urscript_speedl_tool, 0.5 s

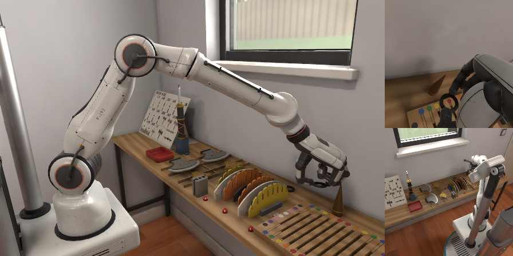R 377 441 780, 2 99 11, 98 0 -20, 19, tips 24 38 154, 24 94 156, 9 64 90, -14 60 81, -31 59 73. Base. Camera 555, -1 29 96, 100 4 0

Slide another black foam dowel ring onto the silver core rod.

speedl(in_tool([0.124, -0.172, -0.101, 0.00, -0.09, -0.35]), a=5)
rq_move(248)
set_thumb([0.000, 0.000, 0.000])
set_index([0.000, 0.000, 0.000])
set_middle([0.000, 0.000, 0.000])
set_ring([0.000, 0.002, -0.004])
set_little([0.000, 0.000, 0.000])
set_base([0.000, 0.000, 0.000])
